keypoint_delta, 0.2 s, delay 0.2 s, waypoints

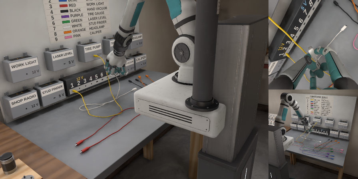R -139 363 1226, -32 82 48, 39 57 -72, 39, tips 0 28 101, 14 -2 146, 16 22 108, -16 22 108, -15 -2 146. Base. Camera 526, -2 36 93, 100 5 0

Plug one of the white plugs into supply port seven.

R551509581470505468486499488t500500500i488501494m500500500r500500501l512501494 B500500500
